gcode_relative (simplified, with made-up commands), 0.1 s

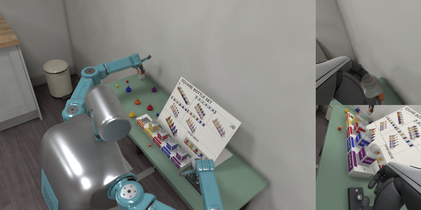R 459 -210 42, 0 0 -100, 64 77 0, 11, tips 18 28 106, 17 65 108, 6 43 74. L 687 575 88, 48 -1 -88, -4 -100 -1, 37, tips 15 -21 124, 21 -72 125, 4 -73 125. Base. Camera -148 -657 1092, 47 58 -66, 81 -59 6

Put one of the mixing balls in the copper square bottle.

T1 G91 G1 X0.0 Y0.0 Z0.0 A0.0 B0.0 C0.0 S11.1
T2 G91 G1 X-9.5 Y-16.6 Z4.8 A0.0 B0.1 C-4.0 S21.9
